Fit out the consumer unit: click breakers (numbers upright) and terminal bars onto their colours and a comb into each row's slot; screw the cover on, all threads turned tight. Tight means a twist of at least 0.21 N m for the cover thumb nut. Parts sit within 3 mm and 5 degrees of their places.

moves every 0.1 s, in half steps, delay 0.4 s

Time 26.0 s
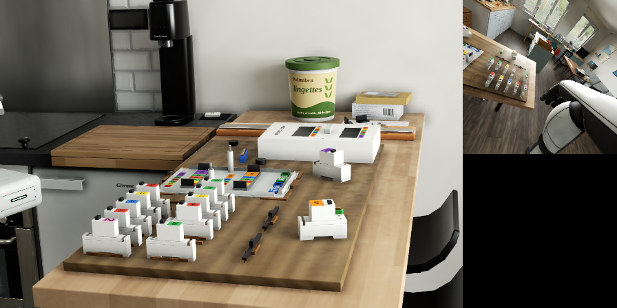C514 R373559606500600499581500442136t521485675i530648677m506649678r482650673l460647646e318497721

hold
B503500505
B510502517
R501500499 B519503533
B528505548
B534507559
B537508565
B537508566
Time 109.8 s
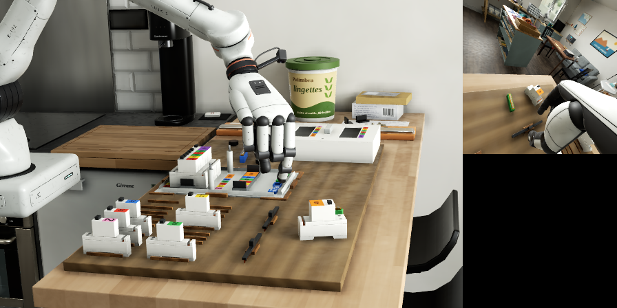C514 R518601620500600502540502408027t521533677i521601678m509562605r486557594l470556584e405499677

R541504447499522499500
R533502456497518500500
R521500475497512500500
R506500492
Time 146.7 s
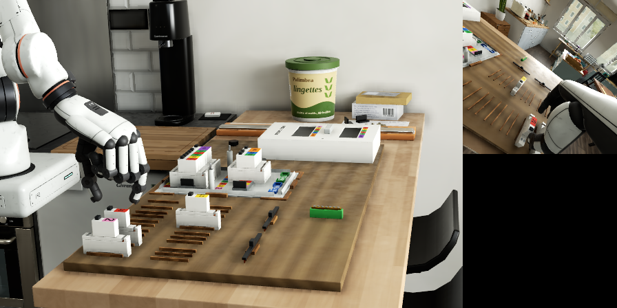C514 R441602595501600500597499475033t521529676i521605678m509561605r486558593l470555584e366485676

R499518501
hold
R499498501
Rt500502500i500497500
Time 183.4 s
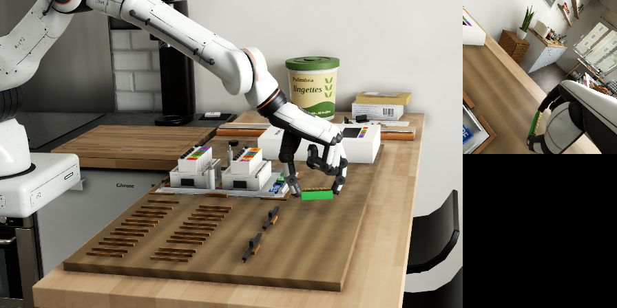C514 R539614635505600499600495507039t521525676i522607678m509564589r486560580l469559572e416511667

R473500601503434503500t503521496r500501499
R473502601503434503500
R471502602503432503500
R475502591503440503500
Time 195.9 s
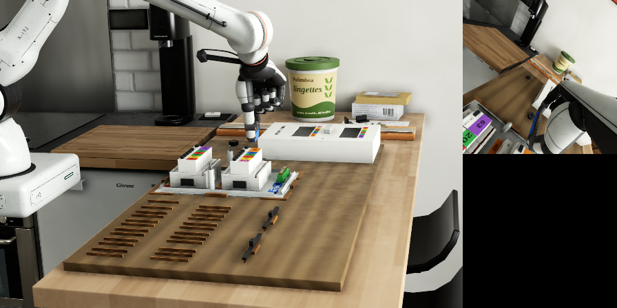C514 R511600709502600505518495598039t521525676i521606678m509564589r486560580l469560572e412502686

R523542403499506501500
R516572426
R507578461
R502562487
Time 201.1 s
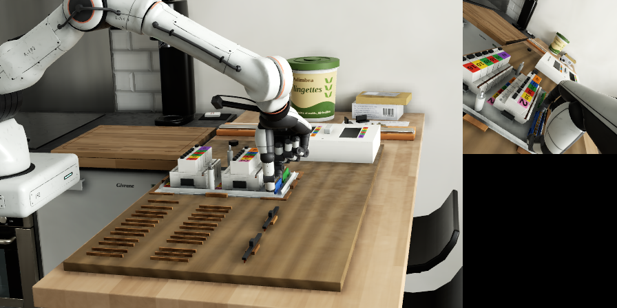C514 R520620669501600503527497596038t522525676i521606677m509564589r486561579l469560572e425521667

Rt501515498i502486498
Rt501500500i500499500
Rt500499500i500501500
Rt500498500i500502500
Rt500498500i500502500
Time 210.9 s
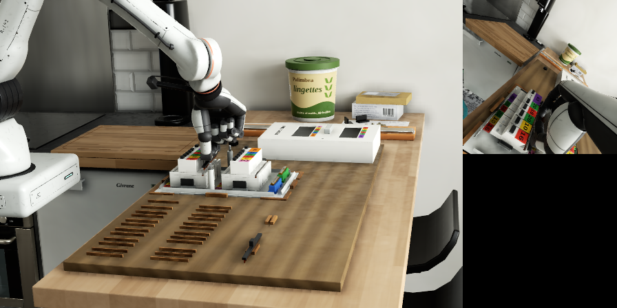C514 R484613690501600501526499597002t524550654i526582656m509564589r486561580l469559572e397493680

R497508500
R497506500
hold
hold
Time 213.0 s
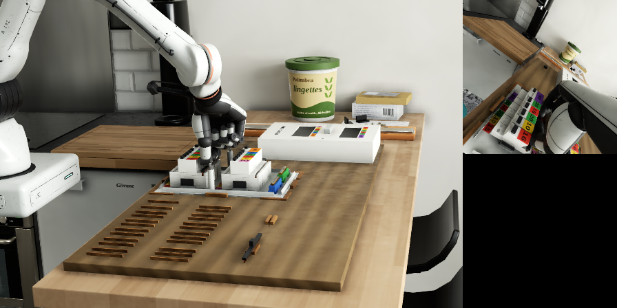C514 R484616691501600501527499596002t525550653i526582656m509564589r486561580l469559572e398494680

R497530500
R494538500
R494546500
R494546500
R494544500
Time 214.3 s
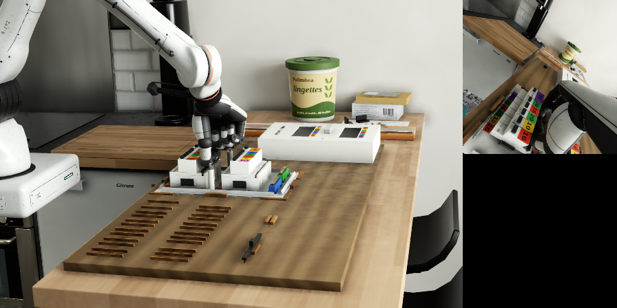C514 R484616690501600501527499596002t525550654i526581656m509564589r486561580l469559572e399494680

R497496500t501509496i501492496
R497496500t500503499i500497499
Rt500499500i500501500
Rt500499500
Rt500498499i500502499
Rt500498499i499502499
Rt500496499i499504499
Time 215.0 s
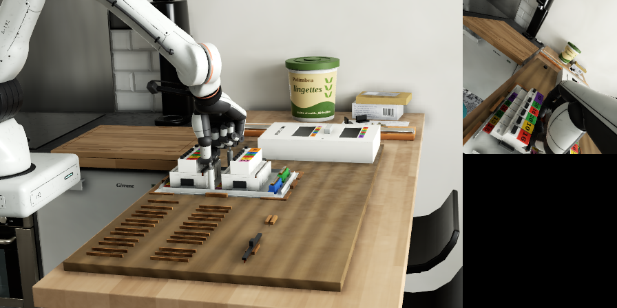C514 R484615691501600501527499596003t525549655i526582657m509564589r486561580l469559572e398494680

Rt500498500m500499504r500499502l500499502
Rm500498509r500496505l501496504
Rm500498512r500497509l501497508
R499494499t500498500i499503500m499499510r500499505l501499505
R499468496500502500500t500497500i499504500m499500507r500500503l501500503
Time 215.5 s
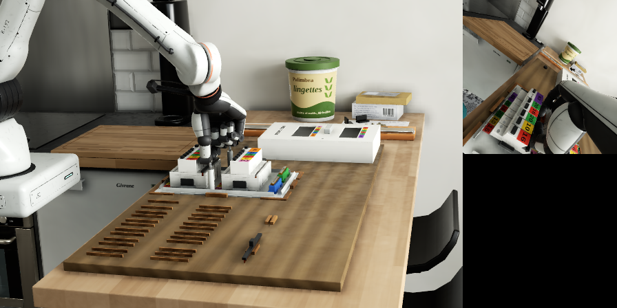C514 R484615691501600501527499596008t525546654i526586656m509564589r486561580l469559572e398494680

R499444487501510499500r500500503l501500502
R502450460501530499500m500500503l501499504
R504472434500552500500r500500503l500500503
R508492422500562500500r500500503l500500503
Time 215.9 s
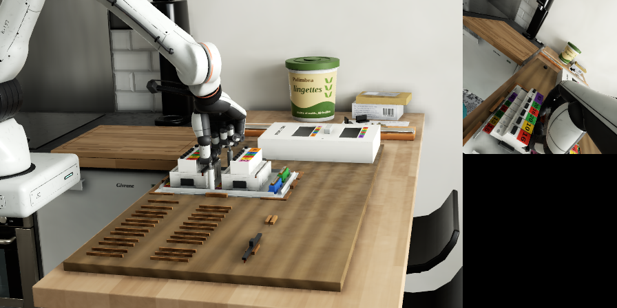C514 R484614690501600501527499596009t525544655i525588656m509561602r486558587l469556579e397493681

R508504422500562500500r500500503
R508510420499562501500
R508510420497564500500
R508508420497564497500
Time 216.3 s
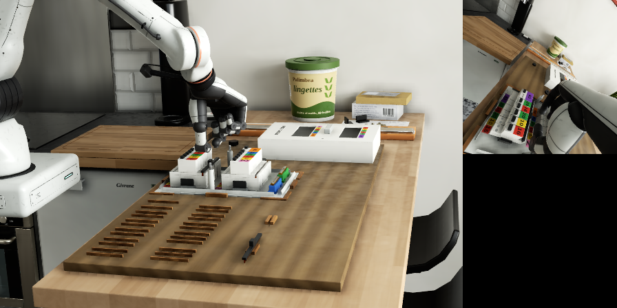C514 R485606682501600501548499588013t524542655i525591656m509561605r486557591l470555583e390490680

R506508421497564497500
R506510421497564500500
R508510422497562500500
R509508430496556498500
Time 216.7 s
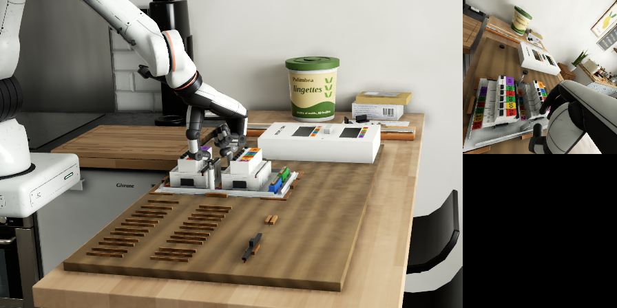C514 R488607665500600502583499555013t524542655i525591656m509561605r486557593l470555584e384488679

R508506441494548500500
R507506448494544500500
R506504456496536498500
R506504465497528500500
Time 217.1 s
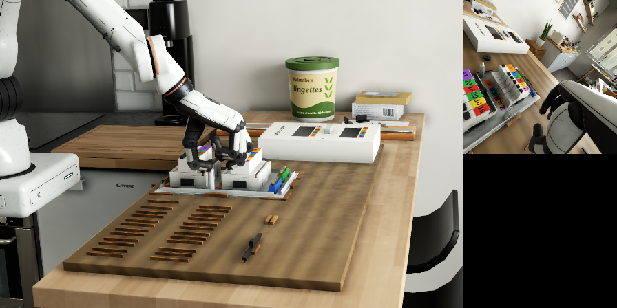C514 R489610647501600502600499510013t525542655i525591656m509561605r486557593l470555584e382488678

R506504468497526500500
R506504471497526500500
R506504471497526500500
R506504471497524500500
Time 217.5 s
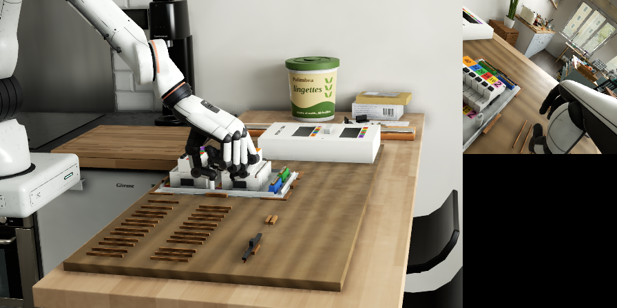C514 R491611635501600501597499476013t525542655i525591656m509561605r486557593l470555584e383488678

R506504471497524500500
R504504469499526501500
R504502469499526501500
R507502464497528500500
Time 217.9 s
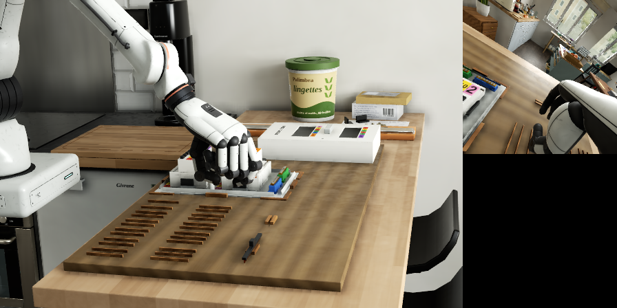C514 R493612628501600501589500455013t525542655i525591656m509561605r486557593l470555584e386489677

R509506457499536501500
R511506450499542501500
R513506440497548500500
R516506431496556501500
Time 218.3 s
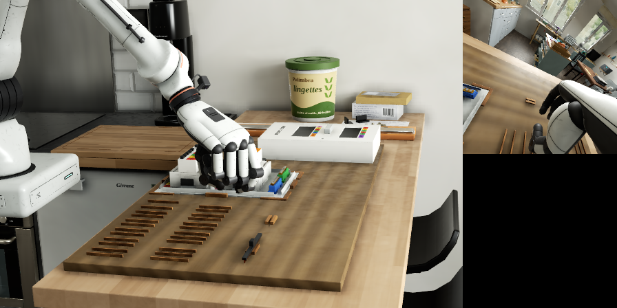C514 R494613622501600501580500440013t525542655i525591656m509561605r486557593l470555584e388490676

R518508424497562503500
R519510423497564503500
R516510423496564501500
R516510423496564501500
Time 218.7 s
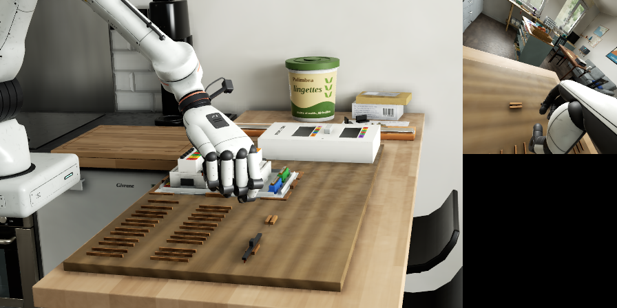C514 R496614611501600501558501418013t525542655i525591656m509561605r486557593l470555584e395494673

R516508429496560501500
R514508436499554501500
R509508457499536501500
R501504480499516501500
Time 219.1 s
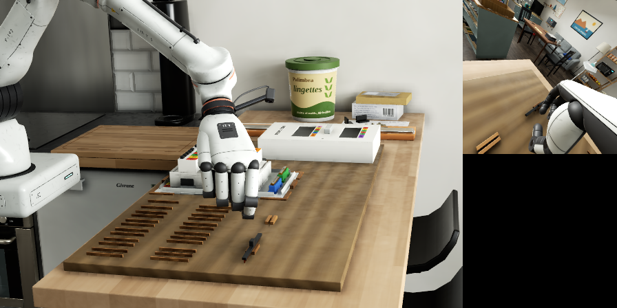C514 R500616594501600501513501401013t525542655i525591656m509561605r486557593l470555584e409504666

hold
R497498503
hold
hold
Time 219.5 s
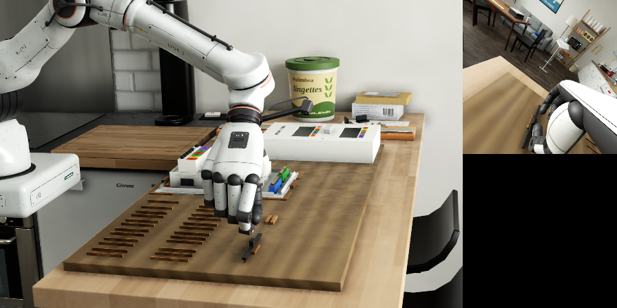C514 R503618580501600501475501403013t525542655i525591656m509561605r486557593l470555584e420519659

R497516500
R494532500499502499500
R494538500
R499528501
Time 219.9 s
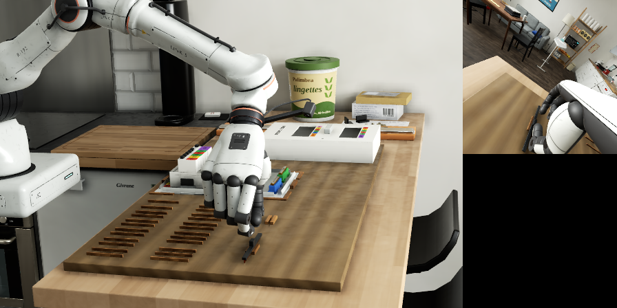C514 R503618580500600501474501404013t525542655i525591656m509561605r486557593l470555584e421520659

R499516501
Ri500500501
hold
Rt500505500i500496501
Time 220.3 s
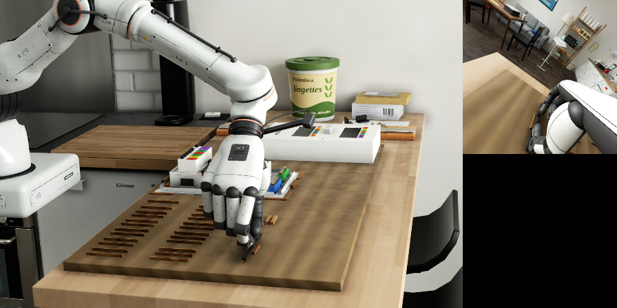C514 R503624580501600500473500404013t525542655i525591656m509561605r486557593l470555584e422521658

hold
hold
Ri500496501
Rt500497501i500496501
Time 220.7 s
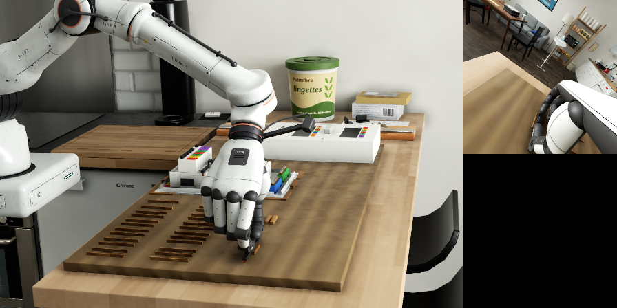C514 R503625580501600500473500404012t524543654i525590656m509561605r486557593l470555584e422522658

hold
Ri500496501
Ri500496501
Ri500496501
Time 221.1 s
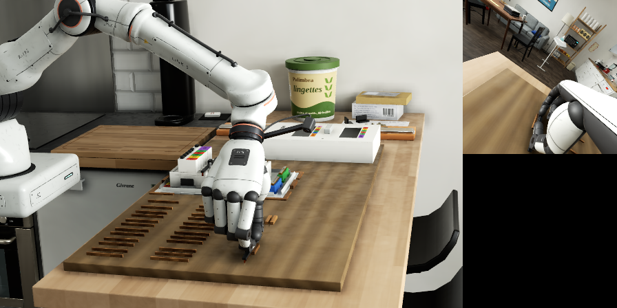C514 R503625579501600500473500404006t524547654i525586656m509561605r486557593l470555584e422522658

Ri500496501
Rt500503500i500499500
Rt501506499i501498499m500501497r500500498l501501498
Rt501509497i501496497m500499495r500500496l501501496
Ri501495497m500500495r500500496
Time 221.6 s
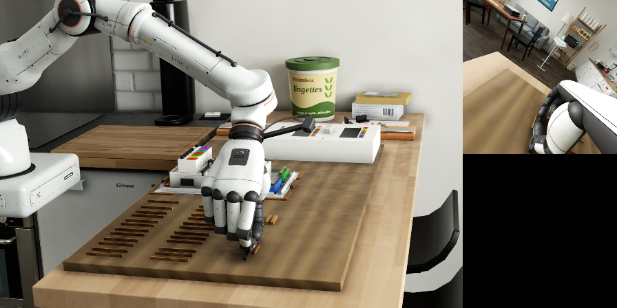C514 R503625579501600500473500404005t524544654i526580656m509561605r486557593l470555584e422522658

R496506501t501508498i501494498m500500495r500500496l501501496
Rt501507498m500500495r500500496l501501497
Rm500500496r500501496l501501497
Rm500500496r500501496l500501497
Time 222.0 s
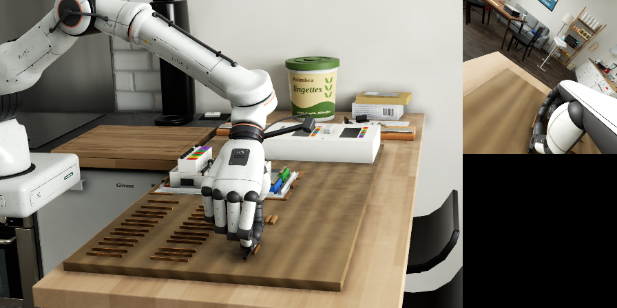C514 R503625580501600500473500404003t524547654i527579655m509562603r486557591l470556582e422522658

Rm500500496r499501496l500501497
R497498503
R497486503m500501496r499501496l500501497
R498472515
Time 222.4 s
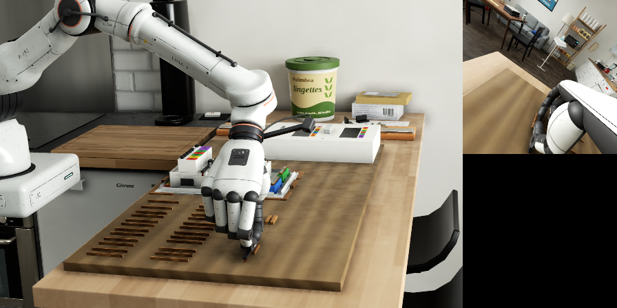C514 R503625580501600500473500404002t525547654i527579656m509561596r486558586l470557578e422522658

R501466540
R505470571m500502498r500502498l500501499
R507478599
R507482615
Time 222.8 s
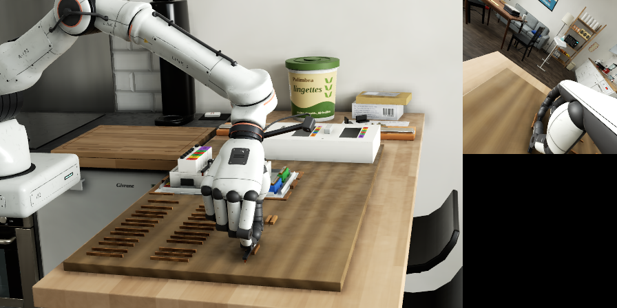C514 R503624580501600500473500404002t525547654i527579656m509562591r486559582l469559574e421520659

R509484622
R509486619501502501500
R509486619
R509484619
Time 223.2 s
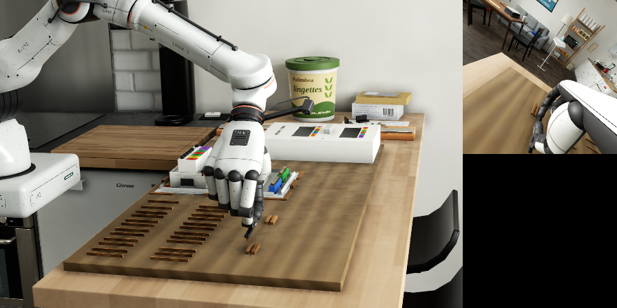C514 R504619594501600500473500404003t525547654i527579656m509564589r486560580l469560573e420515666

R510484618501500501500
R510486621
R509486619
R509484619
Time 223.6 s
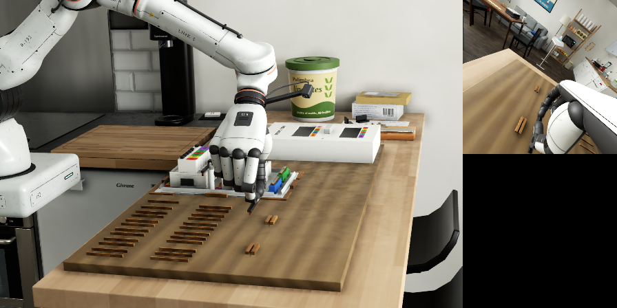C514 R507616621501600499472499404003t525547654i527579656m509564589r486561579l469560572e419510677

R509484619501502501500
R509486619
R510486618
R507498597
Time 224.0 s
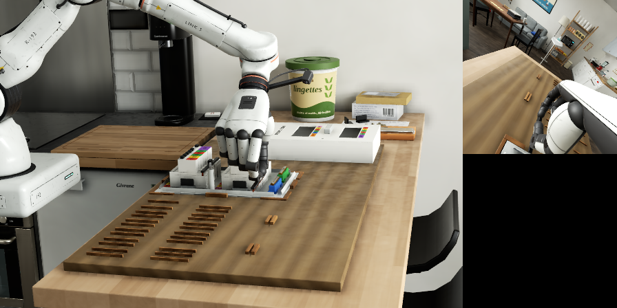C514 R509613647501600498472499404003t525547654i527579656m509564589r486561579l469560572e419508688

R504518564
R501524531
R500512508
hold
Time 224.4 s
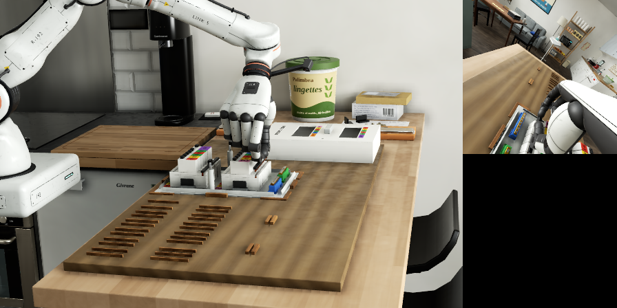C514 R511609673500600498471498404003t525547654i527579656m509564589r486561579l469560572e420509698

hold
hold
hold
hold
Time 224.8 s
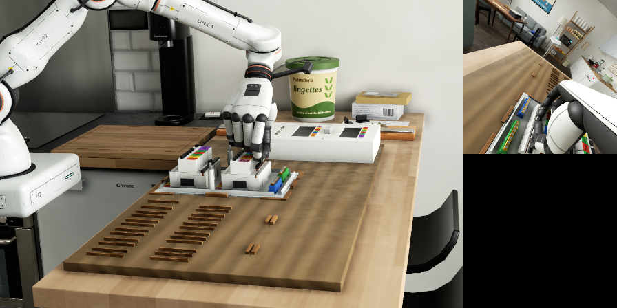C514 R512613682500600498471498404003t525547654i527579656m509564589r486561579l469560572e422512702

hold
R497498497
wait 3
R497504497500502500500
R496510496500504500500
R496512496
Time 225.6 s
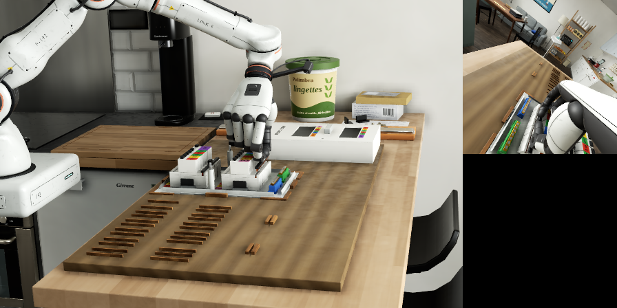C514 R512613682500600499471499404003t525547654i527579656m509564589r486561579l469560572e422512702

R496510498
R496506498
hold
hold
hold
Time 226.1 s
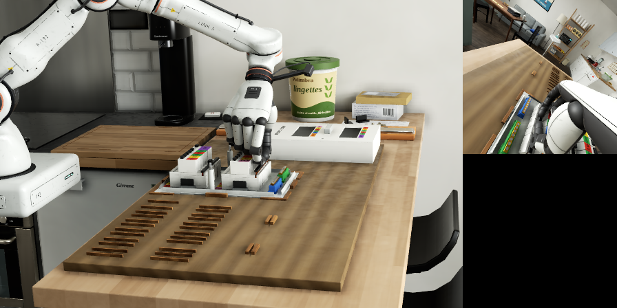C514 R512615682500600499469499405003t525547654i527579656m509564589r486561579l469560572e423513702

R499508499t501509497i501491495
R497518500t501510497i501490494
R497526500t502511497i502489495
R497534500i502489495
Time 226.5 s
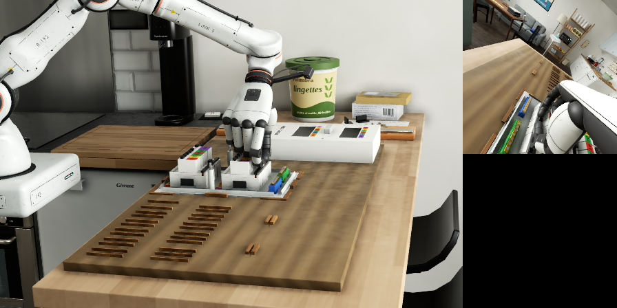C514 R512616682500600499469499405003t525547654i527580656m509564589r486561579l469560572e423513702

R497536500t502512496
R497534500
R497522500
R497510500
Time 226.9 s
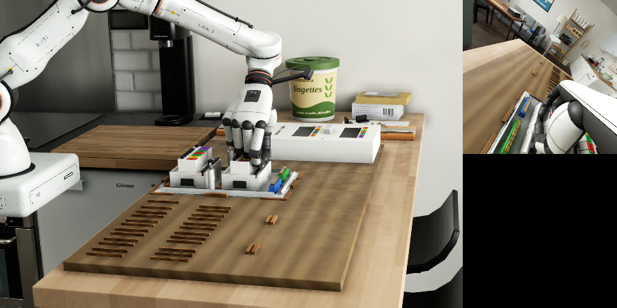C514 R512617682500600498469499405003t524548654i526579656m509564589r486561579l469560572e423514702

R497500500
R496490498
R496488498
hold
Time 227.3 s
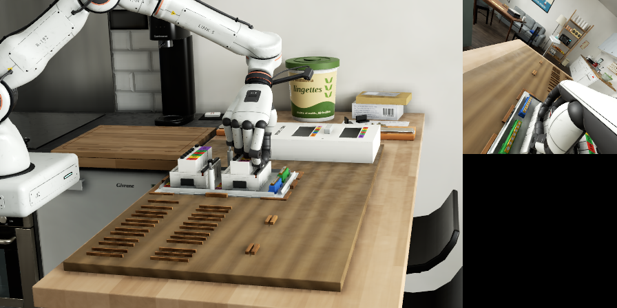C514 R512617682500600498469498405003t524548654i526579656m509564589r486561579l469560572e424514702

hold
Rt501506498i501494497
Rt500500499i500499500
Rt500499500i500501500
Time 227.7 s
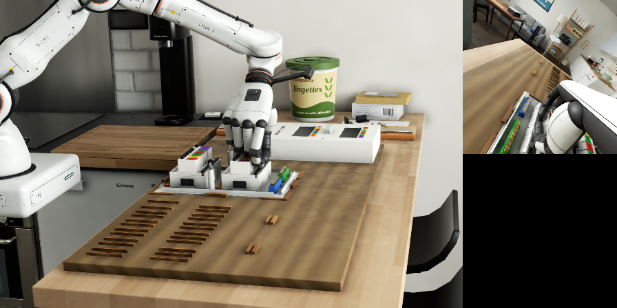C514 R512616682499600499469499405003t524548655i526580657m509564589r486561579l469560572e423513702

Rt500498500i500502500
Rt500498500i500503499
Rt500497500i500503500
Rt500496500i499506500m500498506r500500504l501497503
